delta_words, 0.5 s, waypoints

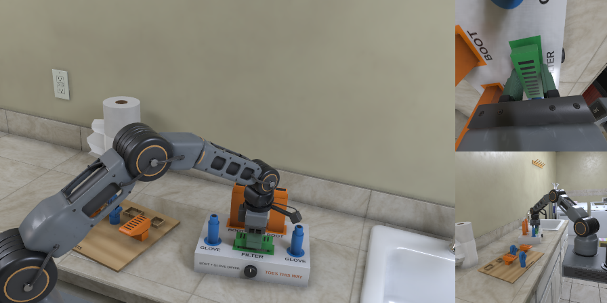R 114 716 989, 0 100 0, -14 0 -99, 33. Base. Camera 809, 3 42 90, 100 -6 0

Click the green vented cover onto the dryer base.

R down 10 ccw 1 close 12 B500500500
